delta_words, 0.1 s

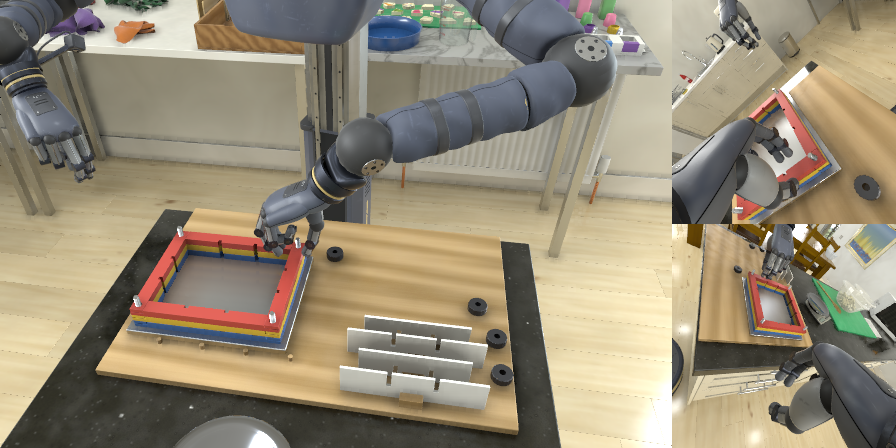R -443 490 776, 0 100 0, 68 -1 -73, 28, tips 14 25 124, 24 68 126, 7 68 125, -10 40 66, -22 39 59. L -75 547 633, -3 100 -3, 98 3 -21, 27, tips 15 -26 124, 23 -68 125, 7 -68 126, -10 -41 65, -21 -38 59. Base. Camera 635, -1 62 78, 100 2 0

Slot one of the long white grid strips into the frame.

R right 0 open 1t500499500i500500500m500500500r500500500l500500500 L up 3 tipaway 0 open 1t500499500i500500500m500500500r500500500l500499501 B500500500
